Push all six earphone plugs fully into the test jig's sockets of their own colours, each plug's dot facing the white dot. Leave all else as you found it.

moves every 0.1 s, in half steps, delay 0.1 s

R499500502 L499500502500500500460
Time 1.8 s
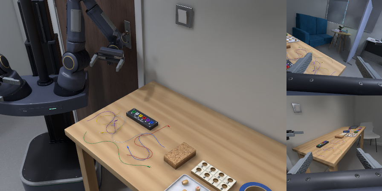C534 R362666507597507477477501403110e283602566 L450666550477507403403487522110e420597611

L503496499504500500460
L509490495509498499460
L525490482526496500500
L546496467545490501500
L566502453558482501460
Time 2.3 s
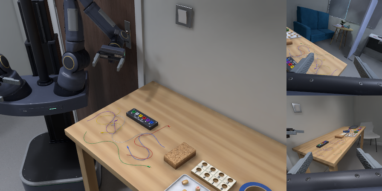C534 R362666507597507477477501403110e283602566 L454665547479519404403485518093e415597614

R500498500 L580508446562476501460
L592516438558468500460
L598524432552464499469
L604532428540460497500
L608540425529456492500
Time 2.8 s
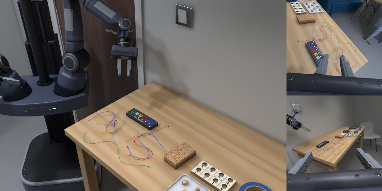C534 R362666507597507477477501403110e283602566 L476669532499563423403481486026e414596613

L608548423517454490500
L605552426506454485500
L598554432497458481500
L586554442490464481500
L574558450487468480500
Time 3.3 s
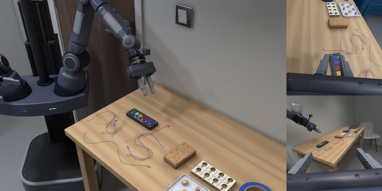C534 R362666507597507477477501403110e283602566 L502681513533568435414494450026e436600602

L568568449481470477500e582542436
L562580452482474475500e586554425
L550590462484480481500e584562430
L534586479492488488500
L516558491496494494500
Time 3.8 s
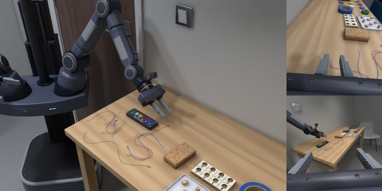C534 R362666507597507477477501403110e283602566 L518701501558552437426499432026e457611587

L504530500
L497510501
hold
hold
hold
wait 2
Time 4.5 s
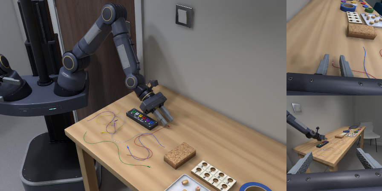C534 R362666507597507477477501403110e283602566 L520707500560550437427500431026e463617582

L499498504
L499496504
L497496503
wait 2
L501504503500500500487
L502512501500498500500
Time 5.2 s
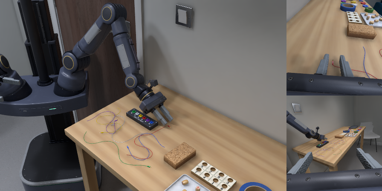C534 R362666507597507477477501403110e283602566 L519707501560550437427500431026e463617583

L504516501500496500500
L502514501500496500500
L501508503
hold
hold
